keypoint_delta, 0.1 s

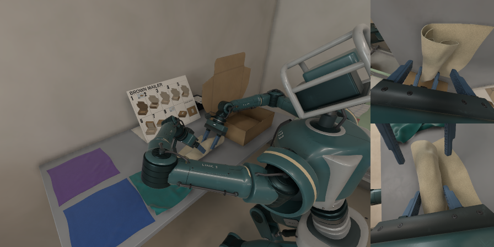R 106 588 766, -43 81 -39, -66 1 75, 53. L 39 561 711, 51 80 31, -65 12 75, 93. Base. Camera 624, -1 52 86, 100 2 0

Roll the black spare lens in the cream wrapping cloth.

R490500512515488482522508474 L512500487480485522482517521 B500500500
